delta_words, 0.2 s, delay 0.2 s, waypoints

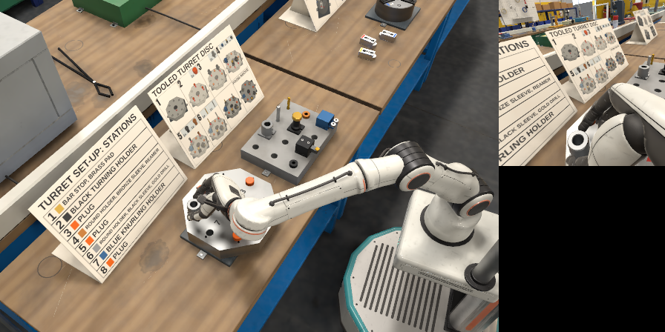R -160 1117 749, -65 76 10, 16 0 99, 29, tips 21 32 177, 22 101 179, 10 63 92, -14 59 81, -31 58 74. Base. Camera 1223, 0 78 62, 100 1 0

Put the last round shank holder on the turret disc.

R right 1 up 7 tipaway 0 open 4t501496500i500504500m499499511r500498509l500498507 B500500500
